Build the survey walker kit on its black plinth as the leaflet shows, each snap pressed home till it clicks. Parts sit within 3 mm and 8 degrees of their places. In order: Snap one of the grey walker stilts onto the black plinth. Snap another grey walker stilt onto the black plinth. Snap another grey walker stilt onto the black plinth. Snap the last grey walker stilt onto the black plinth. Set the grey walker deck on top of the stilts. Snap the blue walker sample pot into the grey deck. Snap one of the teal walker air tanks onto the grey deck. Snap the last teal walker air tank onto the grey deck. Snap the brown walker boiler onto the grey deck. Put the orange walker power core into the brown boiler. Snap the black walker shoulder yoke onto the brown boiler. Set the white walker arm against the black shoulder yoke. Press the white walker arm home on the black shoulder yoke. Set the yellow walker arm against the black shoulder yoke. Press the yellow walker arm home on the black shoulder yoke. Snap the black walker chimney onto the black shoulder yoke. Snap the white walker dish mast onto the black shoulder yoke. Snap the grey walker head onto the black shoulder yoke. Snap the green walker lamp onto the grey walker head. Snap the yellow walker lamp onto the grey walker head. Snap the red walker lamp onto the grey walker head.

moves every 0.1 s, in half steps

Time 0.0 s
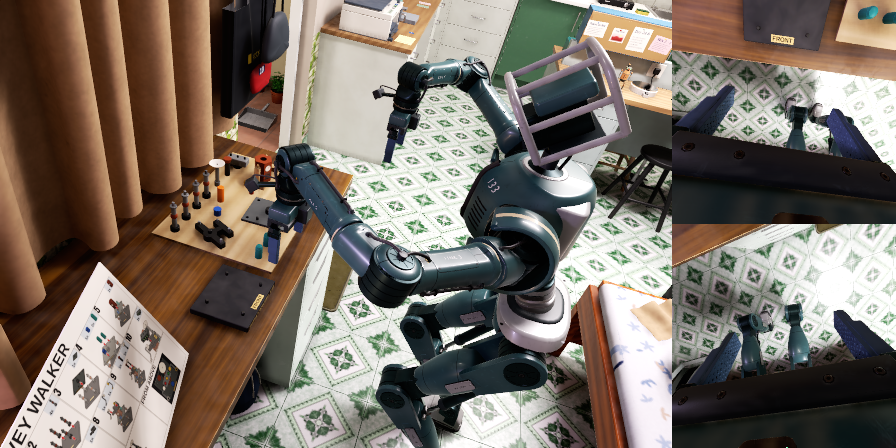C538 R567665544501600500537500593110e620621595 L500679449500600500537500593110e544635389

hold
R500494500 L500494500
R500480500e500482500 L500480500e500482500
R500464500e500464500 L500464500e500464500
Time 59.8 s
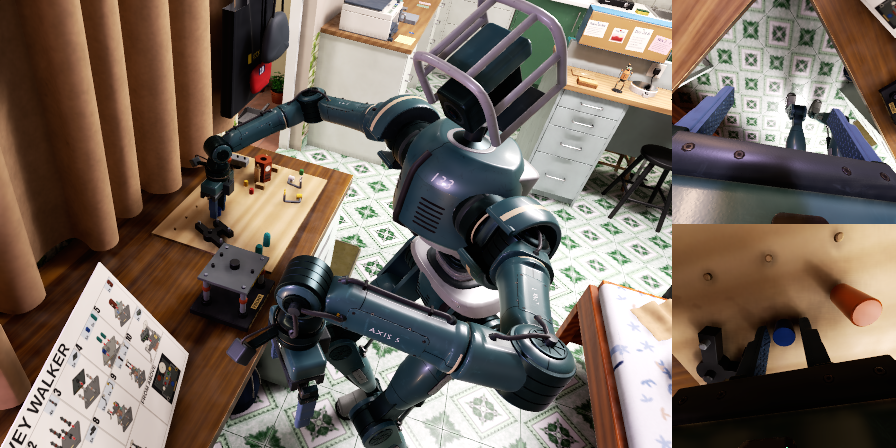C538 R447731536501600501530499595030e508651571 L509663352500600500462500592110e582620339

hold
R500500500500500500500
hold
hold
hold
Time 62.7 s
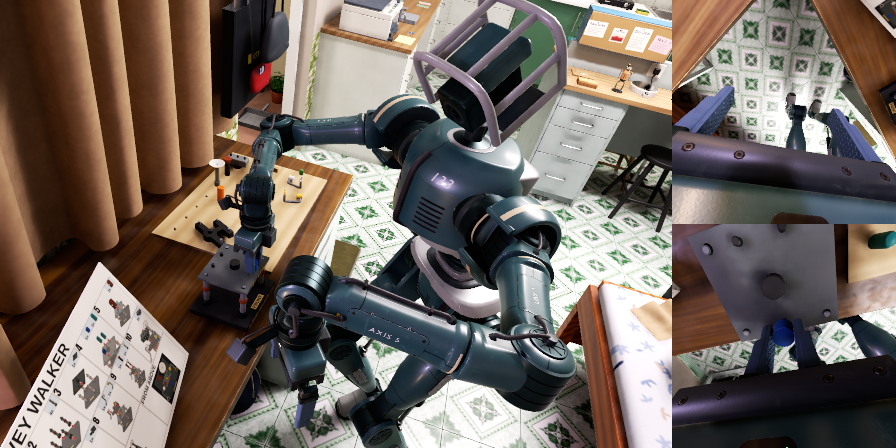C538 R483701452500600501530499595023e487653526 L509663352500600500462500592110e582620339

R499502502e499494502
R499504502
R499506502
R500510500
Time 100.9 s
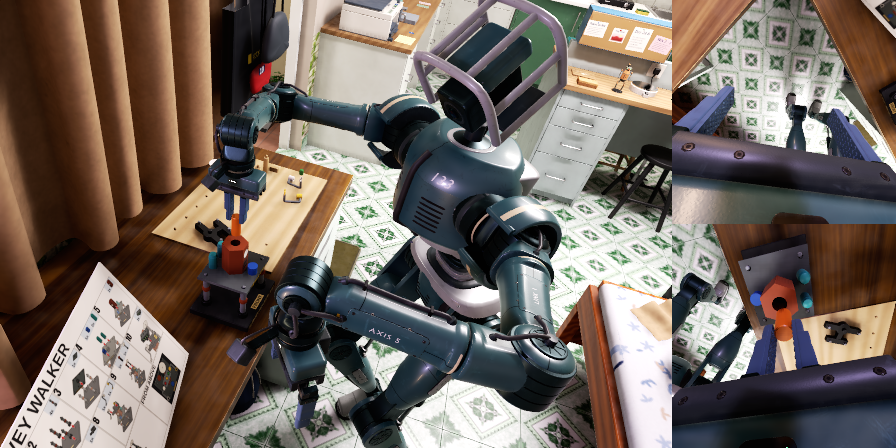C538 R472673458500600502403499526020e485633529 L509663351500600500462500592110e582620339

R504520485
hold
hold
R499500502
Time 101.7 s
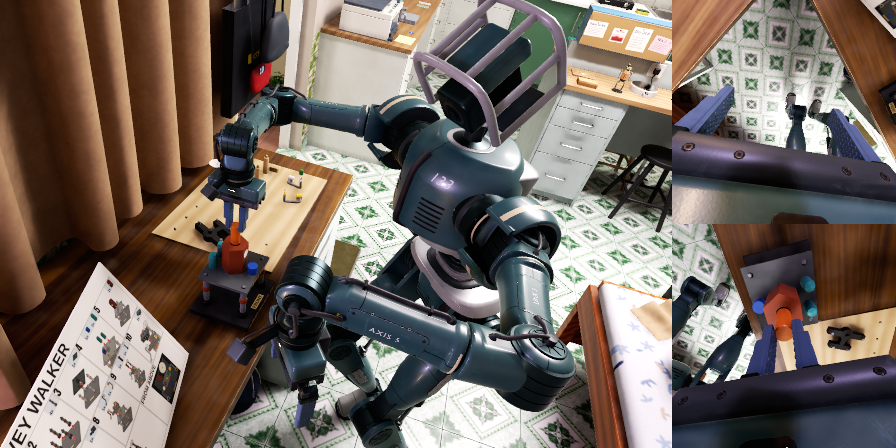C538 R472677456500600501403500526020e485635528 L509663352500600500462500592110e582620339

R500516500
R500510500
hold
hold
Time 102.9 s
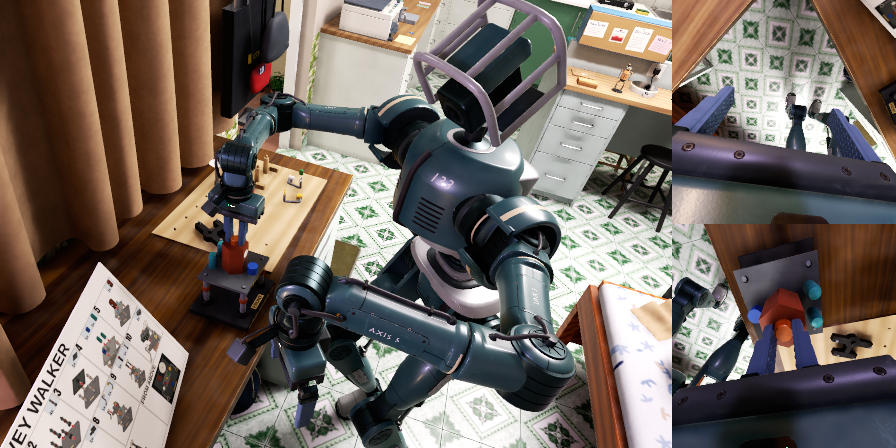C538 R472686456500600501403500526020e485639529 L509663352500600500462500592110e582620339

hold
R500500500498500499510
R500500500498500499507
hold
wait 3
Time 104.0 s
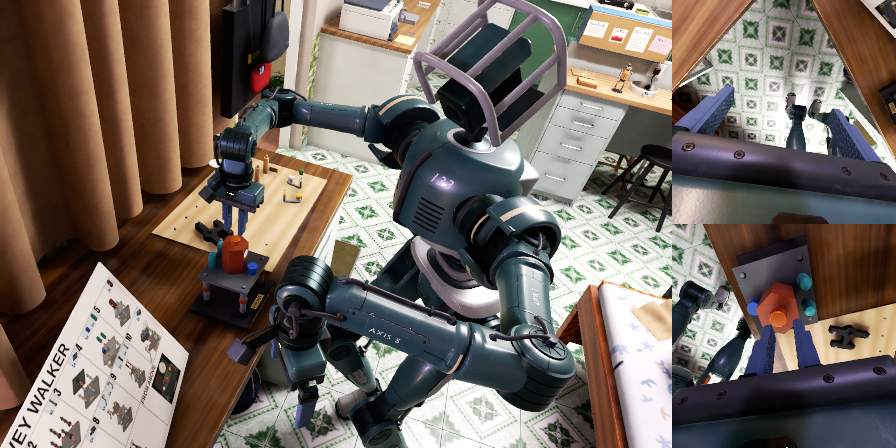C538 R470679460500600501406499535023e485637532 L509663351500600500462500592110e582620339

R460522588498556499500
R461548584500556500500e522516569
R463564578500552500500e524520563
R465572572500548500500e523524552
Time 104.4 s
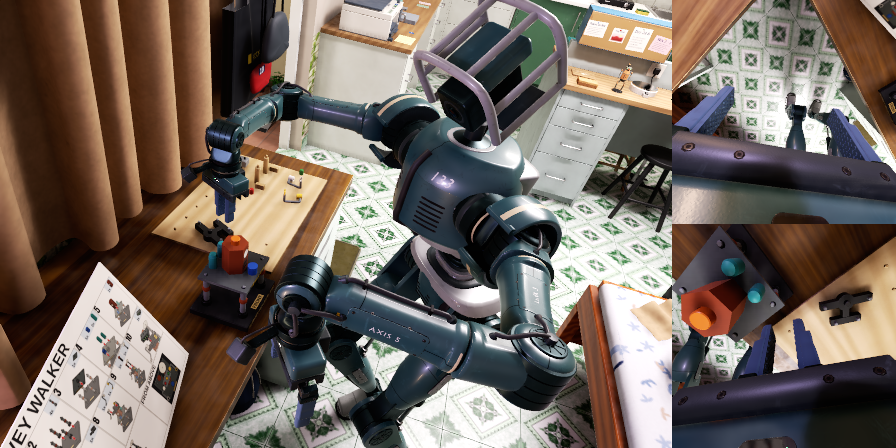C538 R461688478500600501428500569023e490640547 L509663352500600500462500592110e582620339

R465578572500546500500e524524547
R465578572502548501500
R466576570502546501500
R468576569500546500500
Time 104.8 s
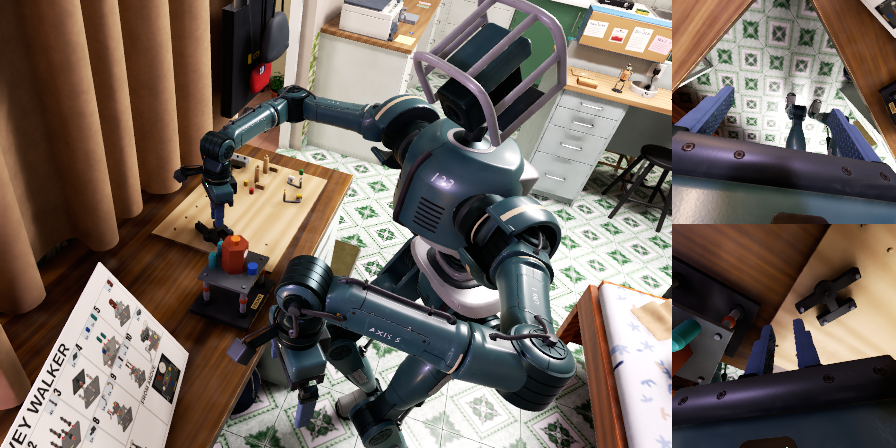C538 R454705494500600501457499590023e495645556 L509663352500600500462500592110e582620339

R467572566500544500500
R471564561500540500500
R477552548499532502500
R482538535499524502500
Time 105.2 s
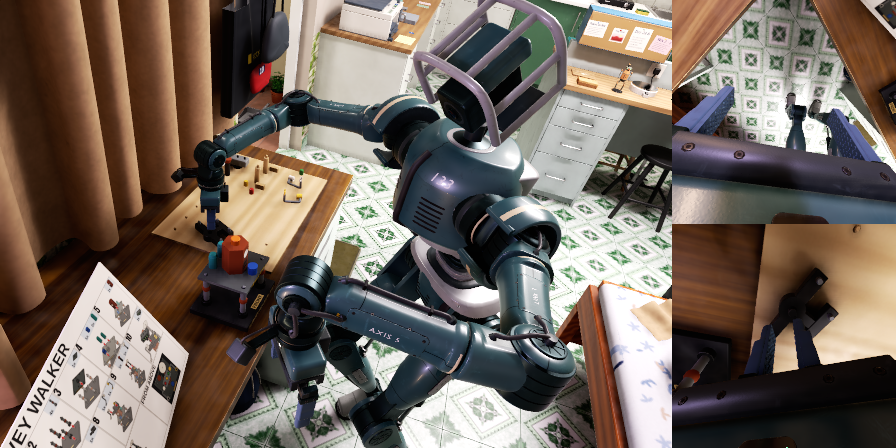C538 R448719507501600501485499599023e498649560 L509663352500600500462500592110e582620339

R491518518502512501500
hold
R500500500500500500500
hold
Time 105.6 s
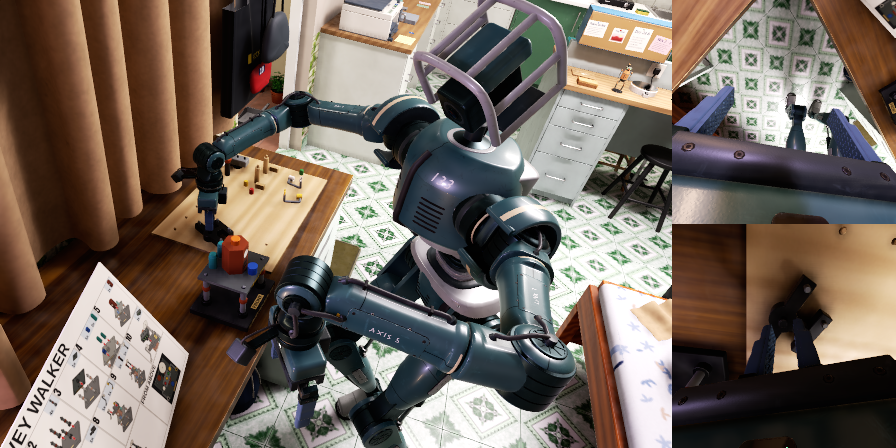C538 R447721509500600501490499600023e499650560 L509663351500600500462500592110e582620339

R500502500
R501514498
R500526497
R500528497
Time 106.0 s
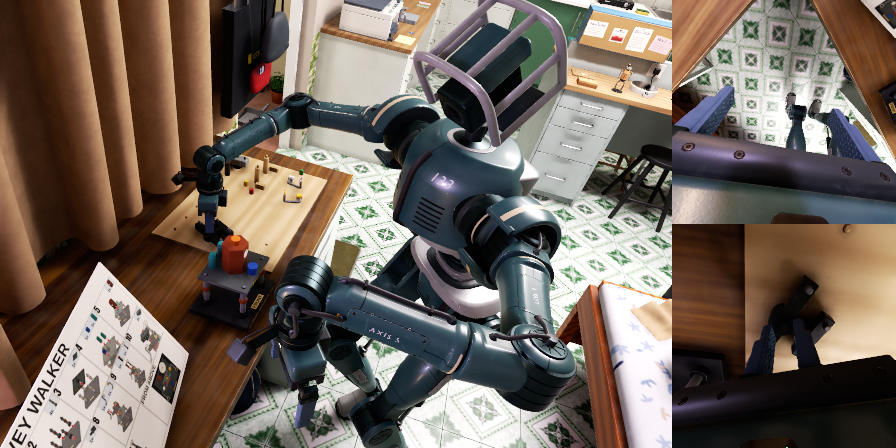C538 R447724509500600501490499600023e498651560 L509663352500600500462500592110e582620339

R501522498
hold
R500502500
R498500499498500499477
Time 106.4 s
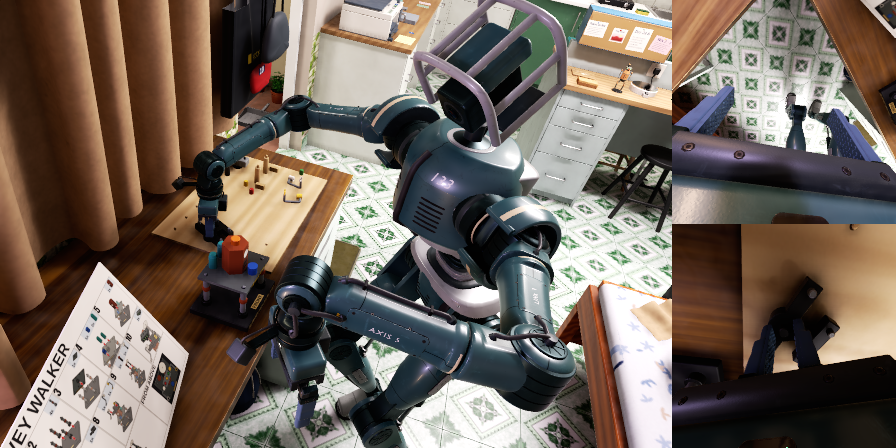C538 R447727509500600501490499600023e498653559 L509663352500600500462500592110e582620339

hold
R500500500
hold
hold
hold
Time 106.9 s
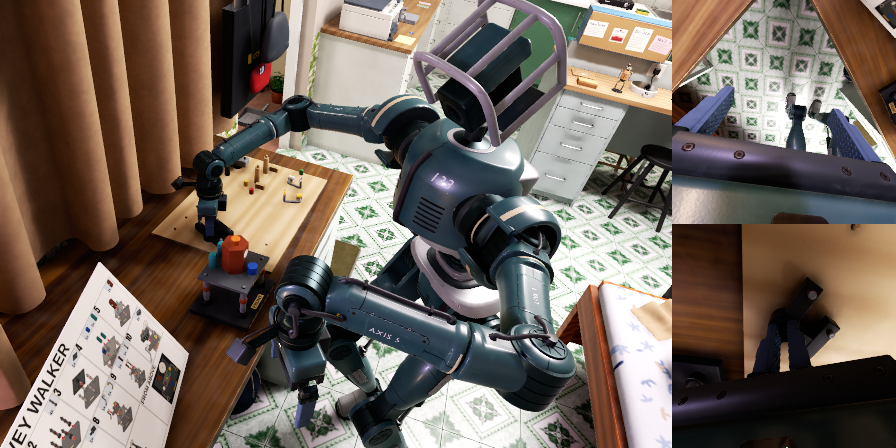C538 R447727509501600501490500600011e498653559 L509663352500600500462500592110e582620339

R504476495502494501500
R507452488500486503500
R513430472499468502500e495470503
R520420459500454500500
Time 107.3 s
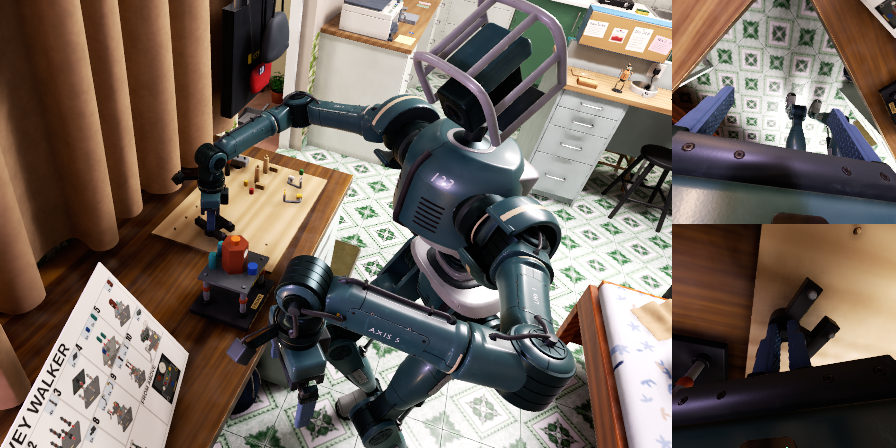C538 R448718506500600500478500598011e498649560 L509663352500600500462500592110e582620339

R523414452501446498500
R524414448501444498500
R524414448500444500500
R527414447500442500500
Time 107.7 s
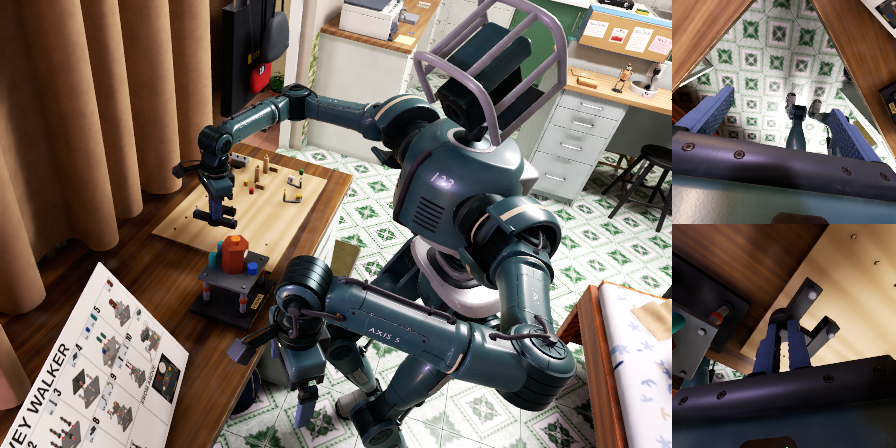C538 R453699495500600500441500580011e495643557 L509663352500600500462500592110e582620339

R526414449501444498500
R524414448501442498500e479468465
R526416446500440500500e480466464
R527422445500438500500e480464461
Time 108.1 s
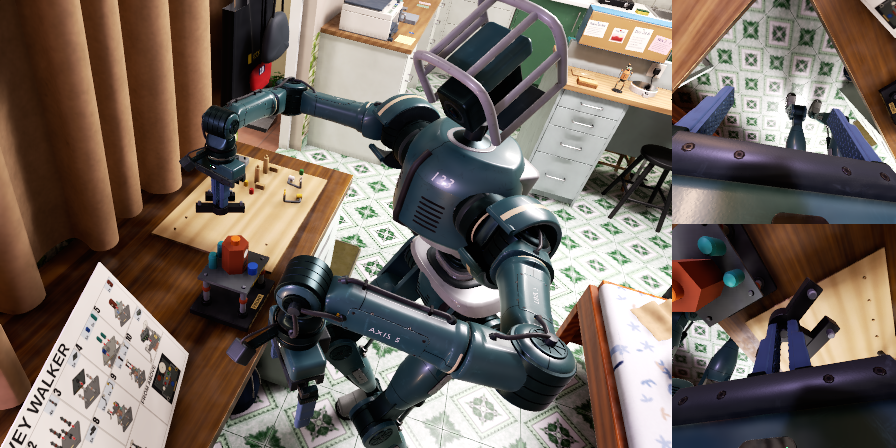C538 R459681483500600501412500548011e491637550 L509663352500600500462500592110e582620339

R529448439500434500500
R532478435501430498500
R532496435501430498500
R530500437500430500500
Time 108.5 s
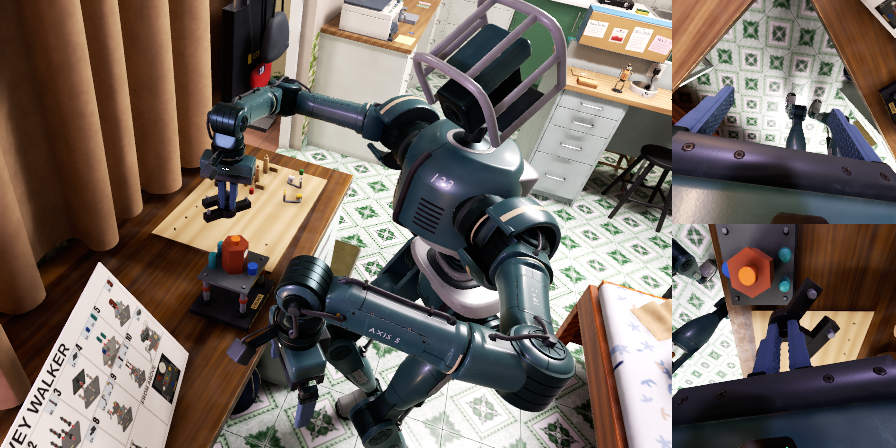C538 R465674470501600501400501498011e487634539 L509663352500600500462500592110e582620339

R530502437500432500500
R526506442500438500500
R518514458500454500500
R513520474498472499500
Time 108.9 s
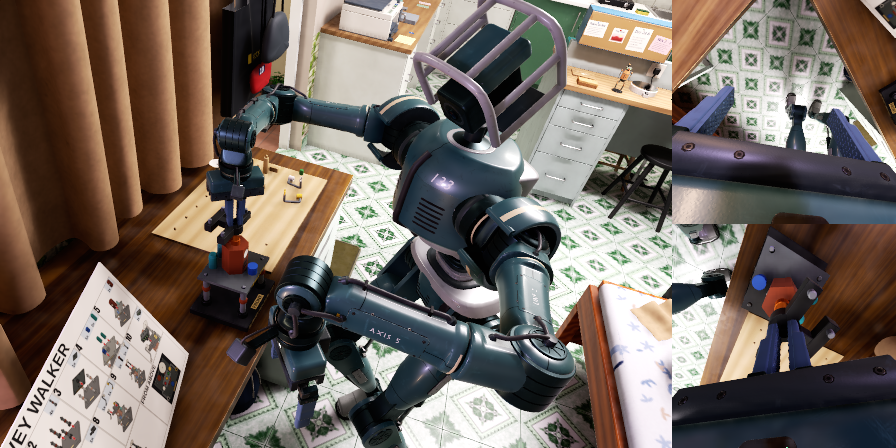C538 R471675458500600502411501455011e485635529 L509663351500600500462500592110e582620339

R506516489498488499500
R501506496500496500500
hold
hold
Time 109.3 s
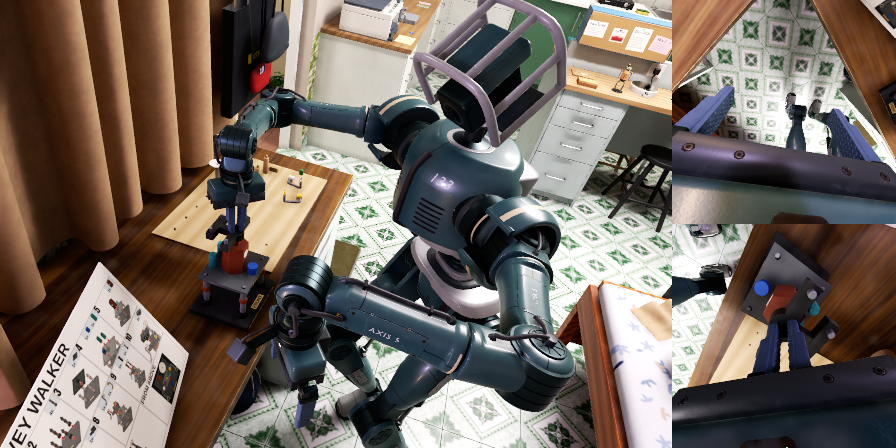C538 R472677456501600501414501450011e485636528 L509663352500600500462500592110e582620339

R500502500
R500504500
R500506500
R499508502
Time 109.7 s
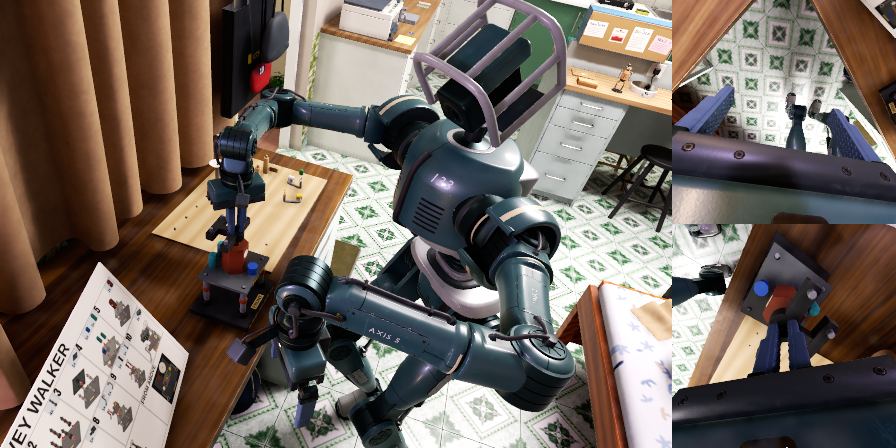C538 R472678456501600501414501450011e485636528 L509663352500600500462500592110e582620339

R500518500
R500526500
R500520500
hold
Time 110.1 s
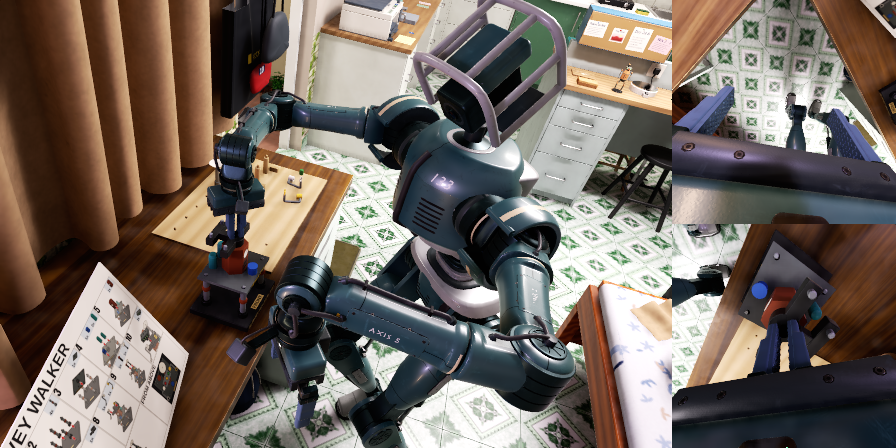C538 R472682456501600501414501450011e485638528 L509663352500600500462500592110e582620339

R500504500
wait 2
R500512500e500498500
R500518500
R500522500
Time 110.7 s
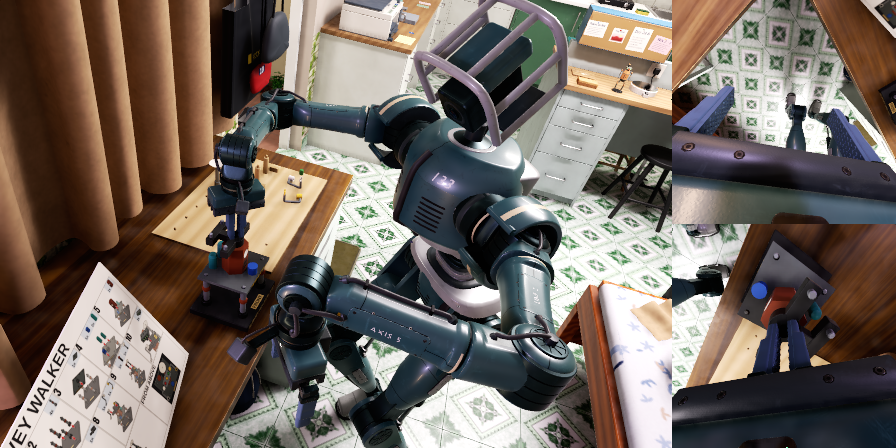C538 R472682456500600501413501450011e485637528 L509663352499600500462500592110e582620339

R500524500
R500518500
R500508500
R499498502
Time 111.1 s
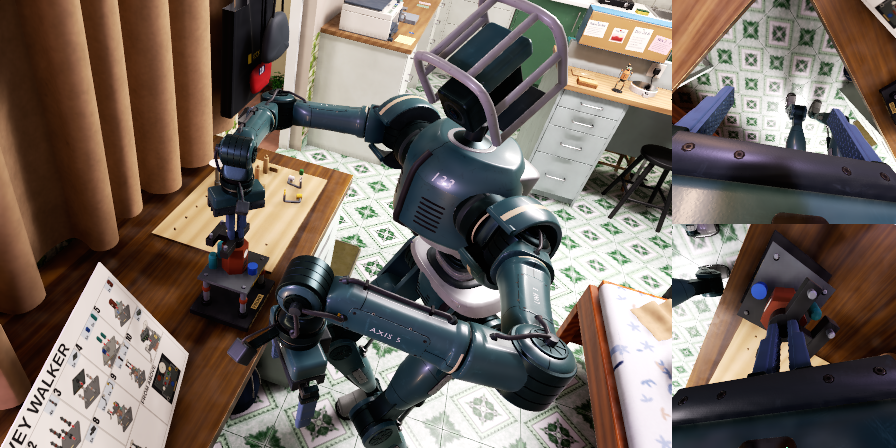C538 R472682456500600501413501450011e485637528 L509663352500600500462500592110e582620339

R500492500
R500490500
hold
hold
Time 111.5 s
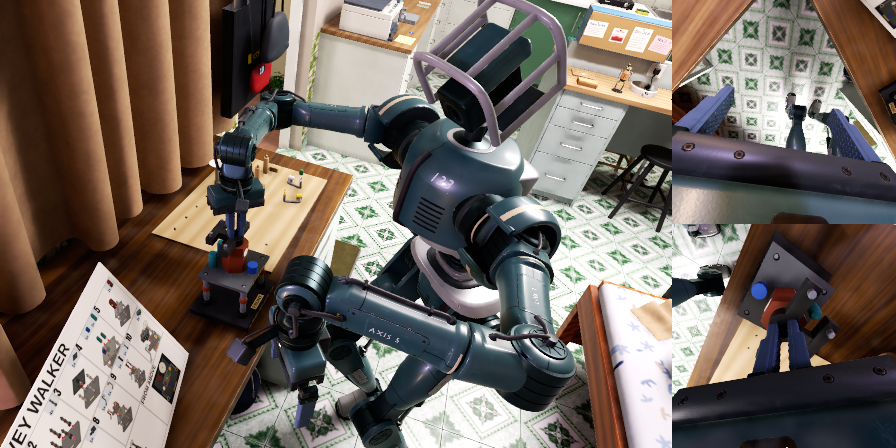C538 R472681456501600501413501450011e485637528 L509663351500600500462500592110e582620339

hold
R500502500
R500506500500500500510
R500506500500500500507
hold
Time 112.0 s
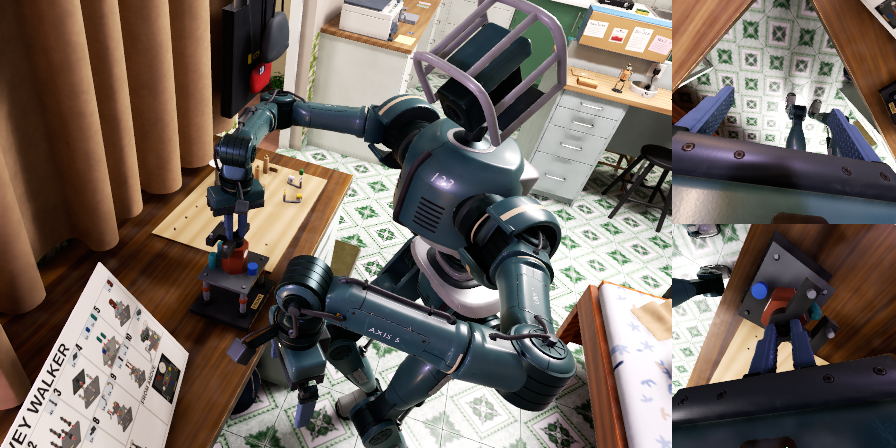C538 R472682456501600501413501450018e485637528 L509663352500600500462500592110e582620339

hold
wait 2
R501476508
R505456522498500499500
R513460554494500495500
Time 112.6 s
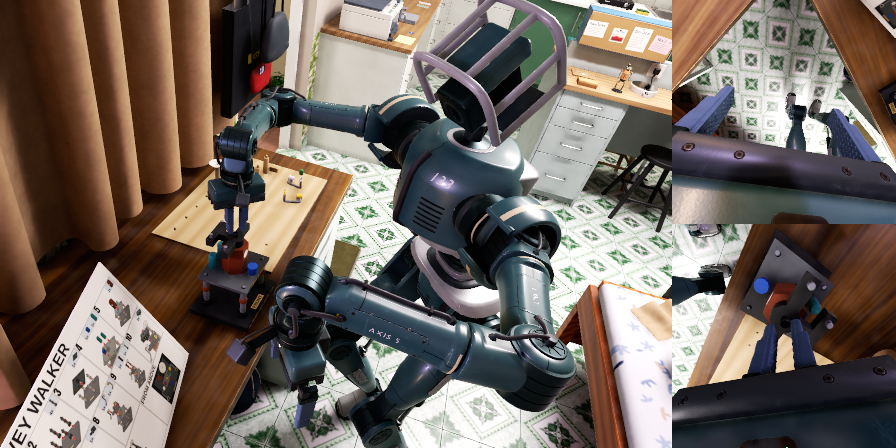C538 R472677458501600501413501450018e485636530 L509663351500600500462500592110e582620339

R521482586490498490503
R524500601489498488500
R524512604487500487500e548510616
R524524601487500487500e557508610
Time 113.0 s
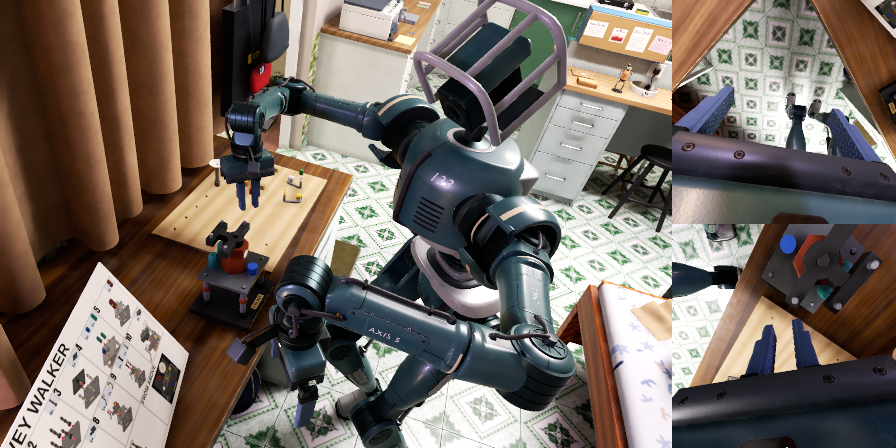C538 R477676478509599492414504449021e492637553 L509663352500600500462500592110e582620339

R523532598489500488500
R525536597490500487500
R523534598490500487500
R524536601489498488500
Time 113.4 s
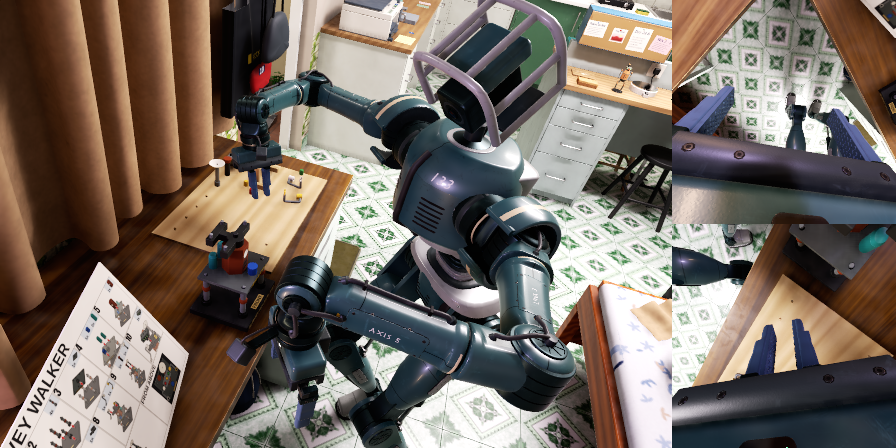C538 R482683499518597484414507449021e508639574 L509663352500600500462500592110e582620339

R522536600489498488500
R523536598489500488500
R523534598489500488500
R523534598490498487500
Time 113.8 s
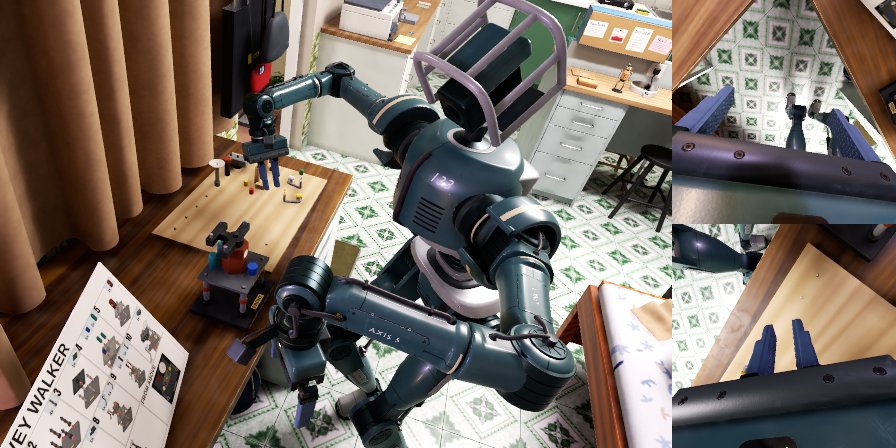C538 R487691521526593475415509448021e526635587 L509663352500600500462500592110e582620339

R522536600490498487500
R521536599490500490500
R522534597490500490500
R523536598489500488500
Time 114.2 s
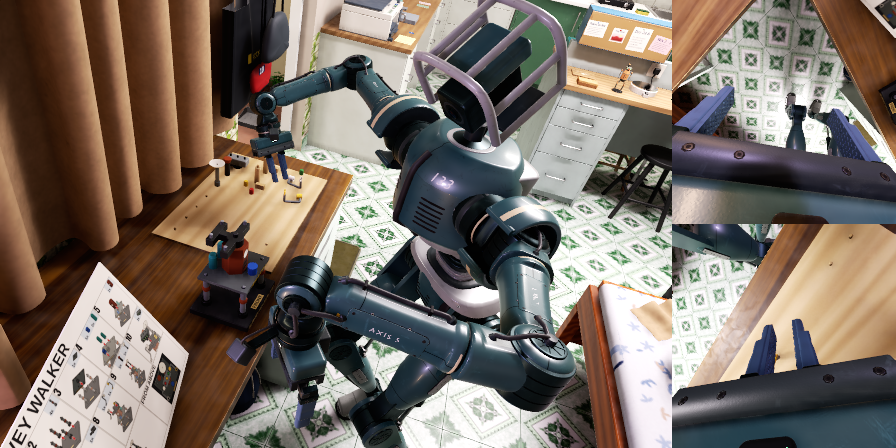C538 R492698543534588468416512446021e538630592 L509663352500600500462500592110e582620339

R523536598489498488500
R522534597489498488500e516500505
R522534600489500488500
R521534599489500488500
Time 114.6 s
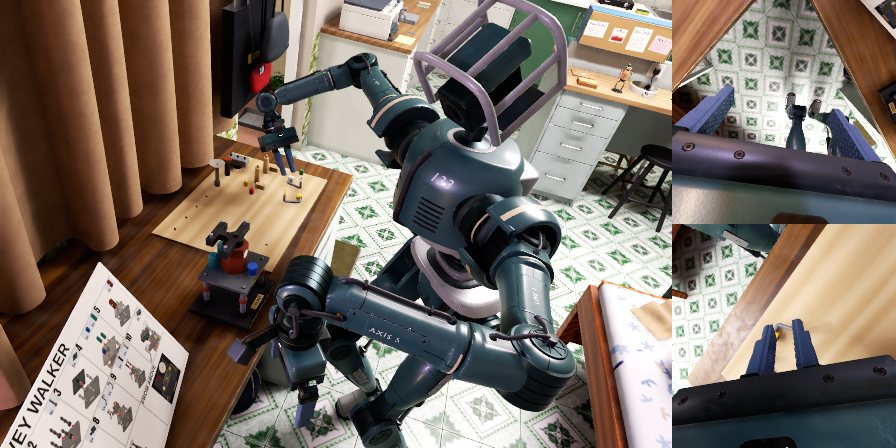C538 R497706564541582460418514445021e542629593 L509663352500600500462500592110e582620339

R522538597492498488500
R519542588490498490500
R518548573492500491500
R512550546497500495500
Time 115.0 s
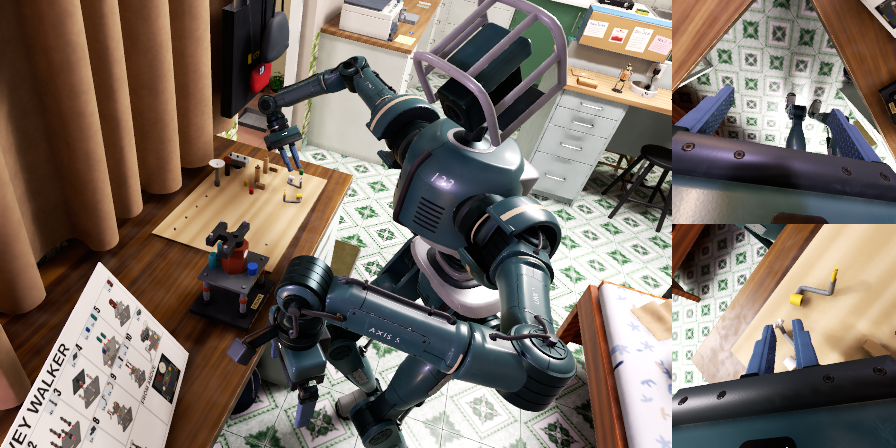C538 R501715583548575454419517444021e536633592 L509663352500600500462500592110e582620339

R505544519
R501528506500498500500
hold
hold
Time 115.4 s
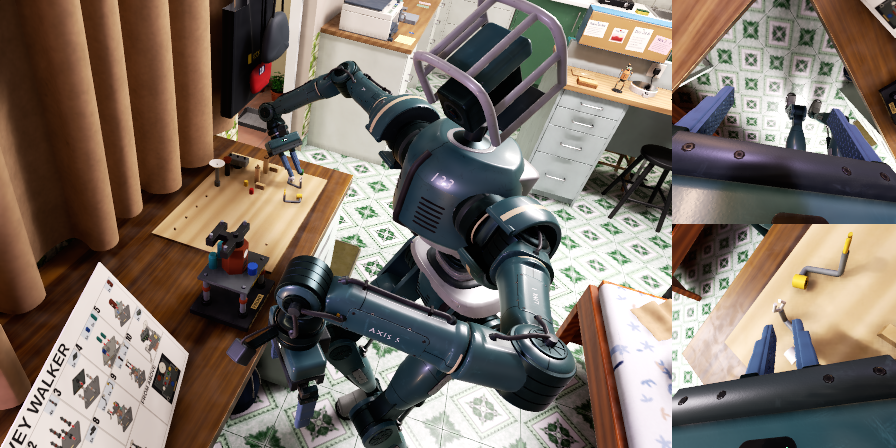C538 R502721586549574454420517443021e532636590 L509663352500600500462500592110e582620339

hold
hold
R511516486
R526534474500502497500
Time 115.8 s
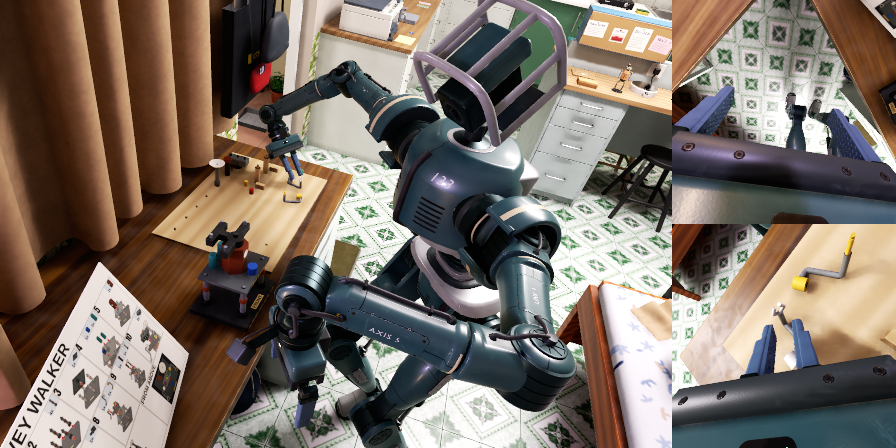C538 R504723584549574454420518443021e532635590 L509663352500600500462500592110e582620339

R529536474
R521528481
R510514490
hold
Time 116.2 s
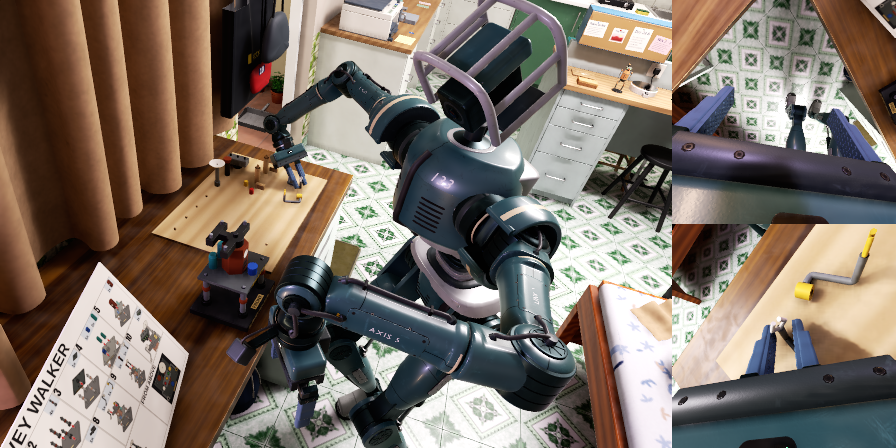C538 R507728581549573453419518444021e532636590 L509663352500600500462500592110e582620339

R500500500
R500500500500500500480
hold
hold
hold
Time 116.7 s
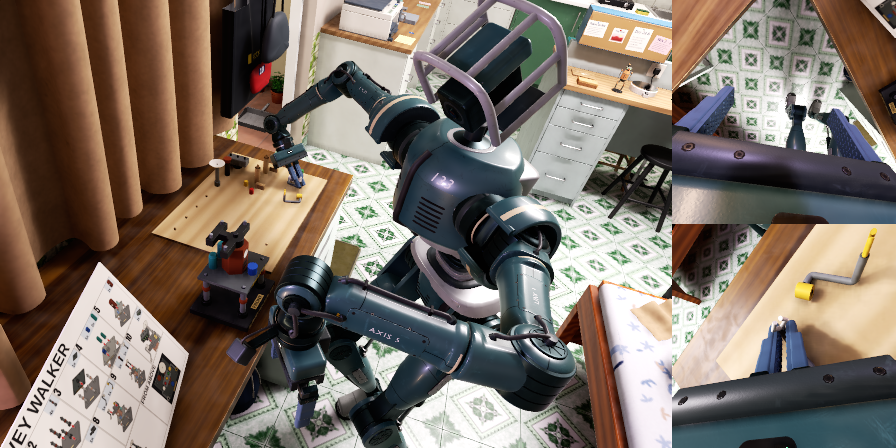C538 R507728581549573453419518444007e532636590 L509663352500600500462500592110e582620339

hold
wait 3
R498472499
R498446493503498503500
R491434467507496511500
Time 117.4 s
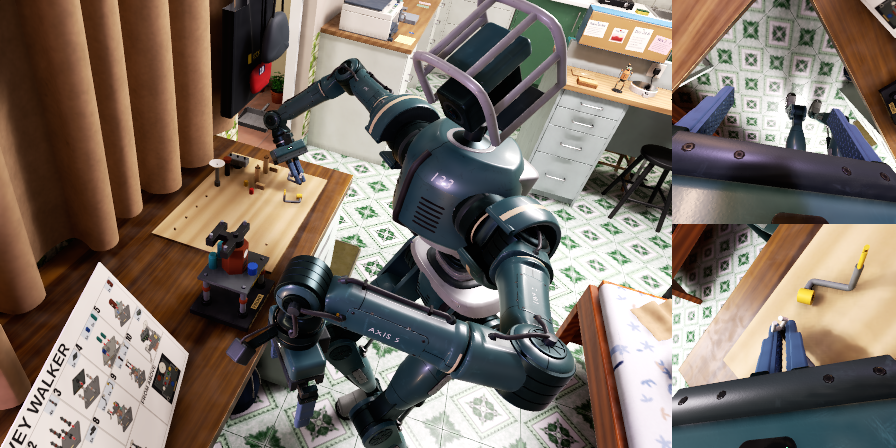C538 R507722580549574454420518443007e535633592 L509663352500600500462500592110e582620339

R485436436509494518500
R478446416511492522500
R476454406513492526500
R475460403511492527500
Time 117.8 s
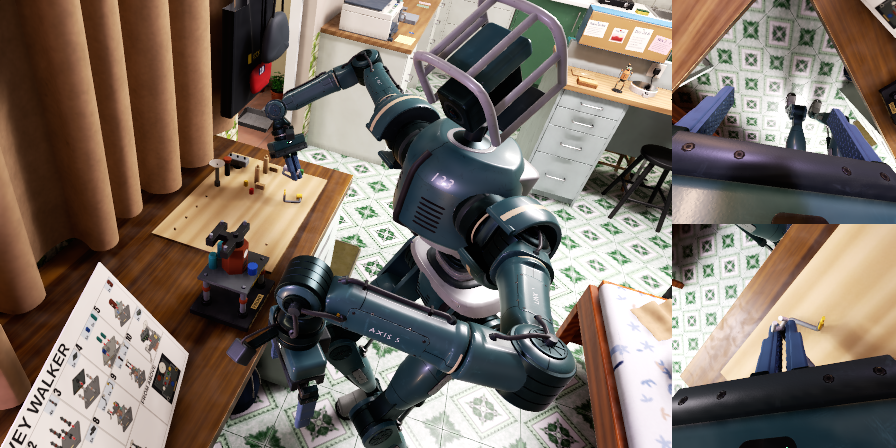C538 R502709561536586465421509440007e546625594 L509663352500600500462500592110e582620339

R474462402511492527500
R474462402511492527500e502506501
R474462402510492529500e488514498
R474460402510492529500
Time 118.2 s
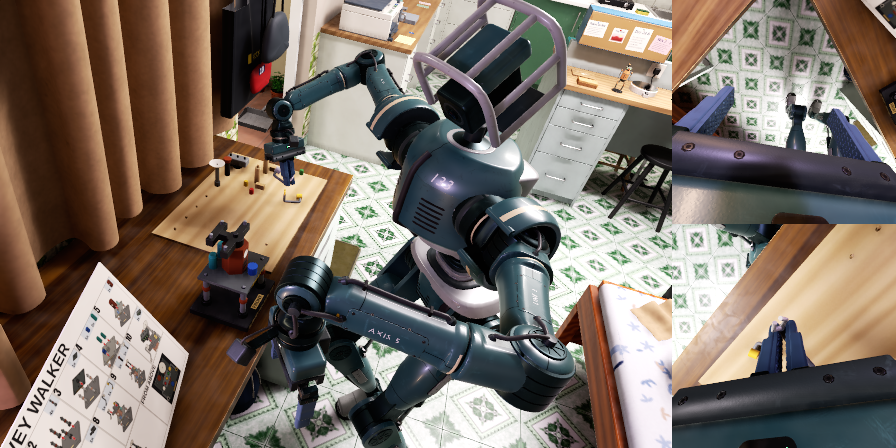C538 R497702542521594474424500436007e545626594 L509663351500600500462500592110e582620339

R472460401510492529500
R472462401507492529500
R472460401507490529500
R474458399507490529500
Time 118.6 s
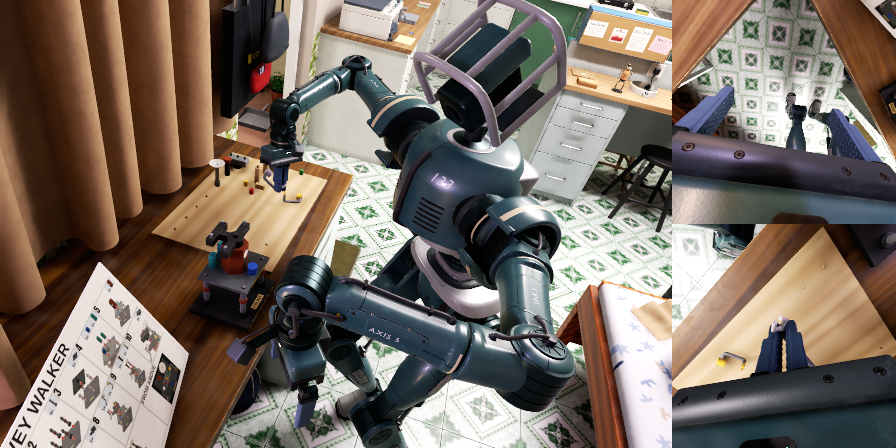C538 R491694520502598482430488430007e534632591 L509663352500600500462500592110e582620339

R474458399507492529500
R472458401506492531500
R472458401506492531500e400524430
R472458398505492529500e400518414
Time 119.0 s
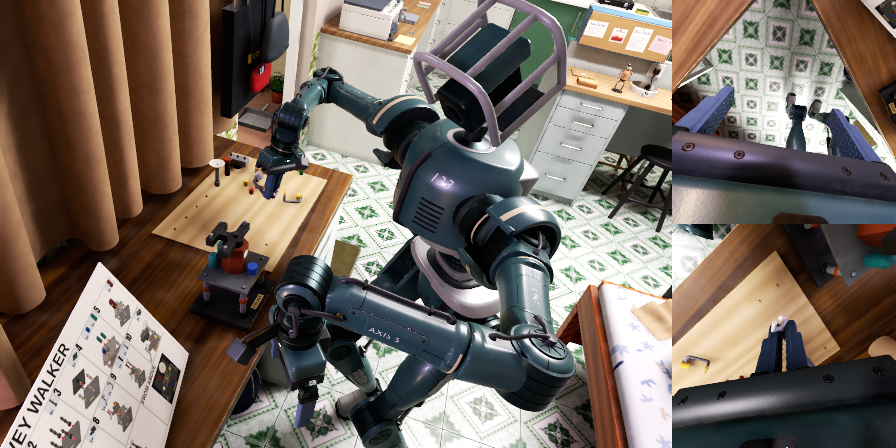C538 R485684498481597487438477425007e513639578 L509663352500600500462500592110e582620339

R472458398505492529500
R472458398503492531500
R472460398503490531500
R472470395502490532500
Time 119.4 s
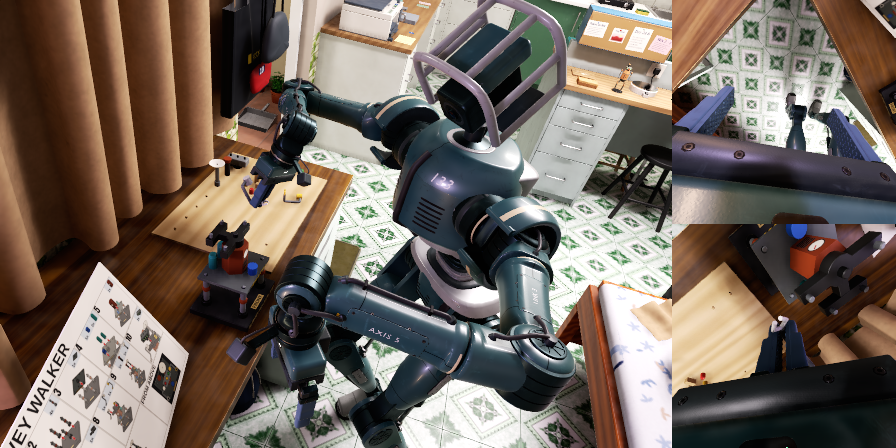C538 R479675476460591488450467420007e494641556 L509663352500600500462500592110e582620339

R471482392502490532500
R471490389502490532500
R472496388501490534500
R473506391499490533500
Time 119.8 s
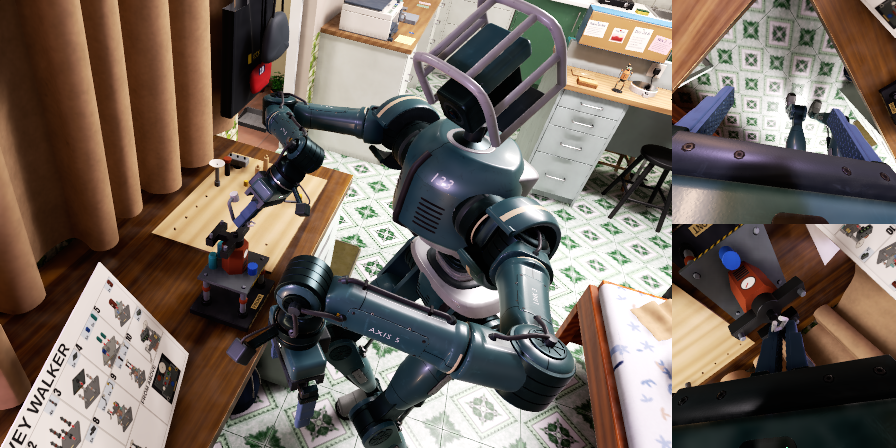C538 R472673452440579486465458416007e486641531 L509663351500600500462500592110e582620339

R475520400499492530500
R482552434499494520500
R492578468498496509500
R496576492497498503500
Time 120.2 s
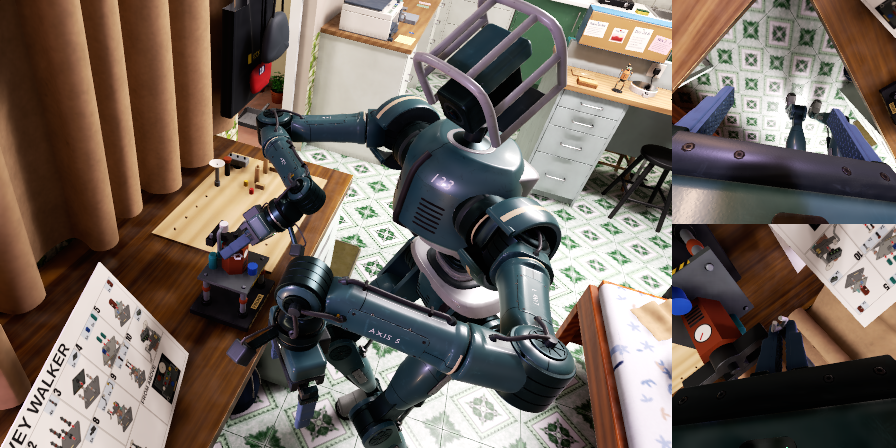C538 R469682437429568483476453415007e485647518 L509663351500600500462500592110e582620339

R498558499
R499534502
hold
hold
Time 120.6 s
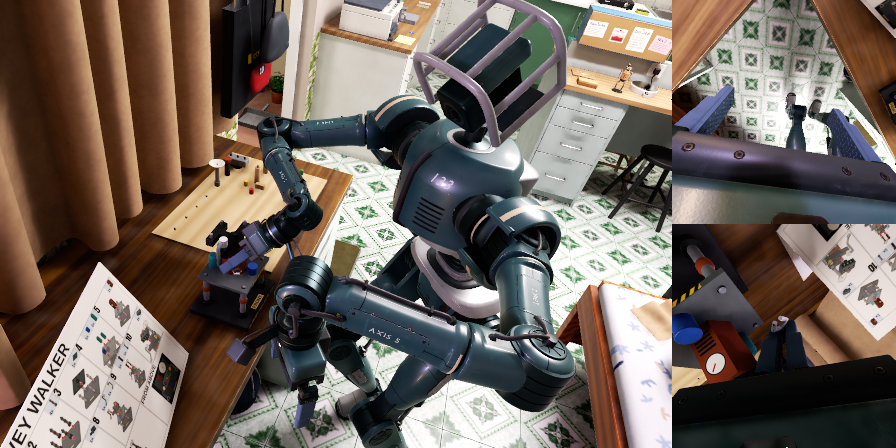C538 R468690437429568482476453415007e486651518 L509663352500600500462500592110e582620339

hold
R504500501500498500500
R507502501499496502500
hold
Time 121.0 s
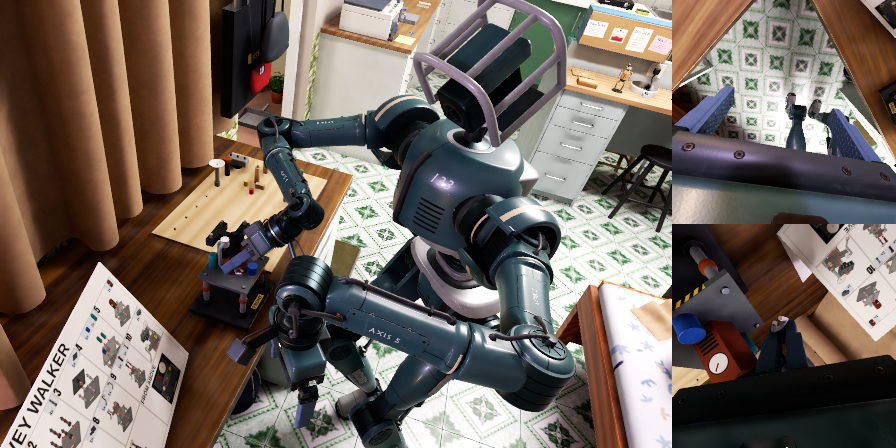C538 R469690437429567480478452415007e486651519 L509663352500600500462500592110e582620339

R502502501
R500504500
R500508500
R500512500
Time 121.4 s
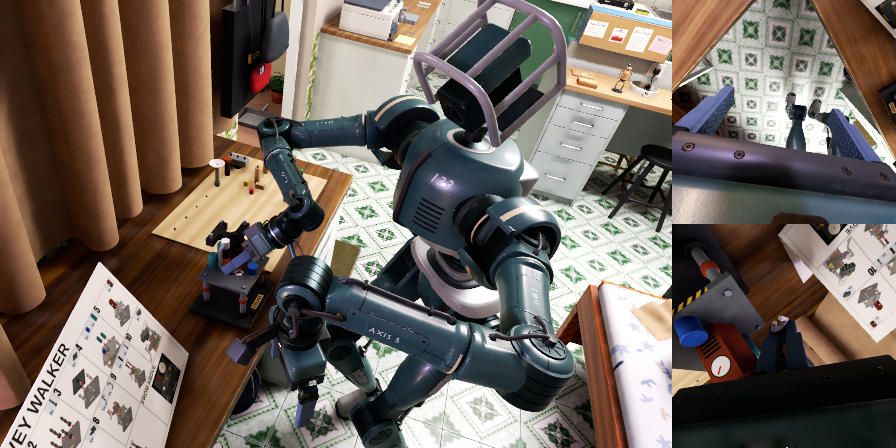C538 R469692437429567480478452415007e486651519 L509663352500600500462500592110e582620339

R500514500
hold
hold
R500500500
hold
